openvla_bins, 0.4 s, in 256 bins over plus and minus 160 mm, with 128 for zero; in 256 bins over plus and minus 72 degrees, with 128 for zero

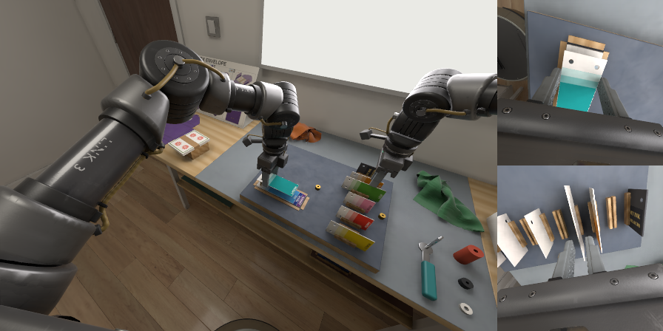R 398 47 595, 0 72 69, 55 -57 60, 18. L 75 40 652, 0 72 69, 56 -57 60, 57. Base. Camera 1351, 0 -72 -69

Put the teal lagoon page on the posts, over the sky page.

127 144 142 128 128 128 41 127 136 136 128 128 128 124 128 128 128
